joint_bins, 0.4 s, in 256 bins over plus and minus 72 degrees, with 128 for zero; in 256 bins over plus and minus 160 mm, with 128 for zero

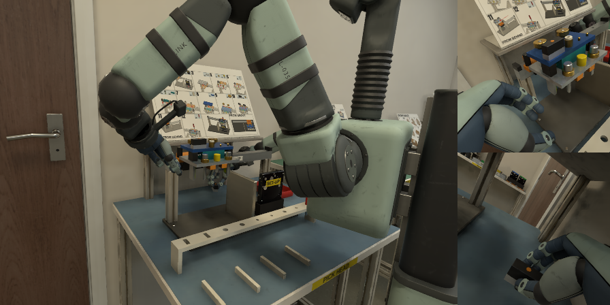R joints 98 38 44 72 -16 -38 -65, 586 -127 46, -10 50 -86, 58 73 36, 12, tips 13 27 104, 20 52 105, 5 51 105, -9 36 47. L joints 163 19 -43 116 -64 -41 -20, 376 266 235, -29 -49 -82, -87 50 1, 24, tips 12 -21 104, 19 -58 105, 5 -58 105, -8 -34 55. Torso joints 623. Base. Camera -64 651 401, 59 -78 -21, -79 -61 5

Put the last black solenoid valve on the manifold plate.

136 145 122 148 128 142 120 1 128 128 128 128 128 128 128 128 128 128 128 128 128 128 128 128 128 128 128 76 128 128 128 128 128 128 128 128 128 128 128 128 128 128 128 128
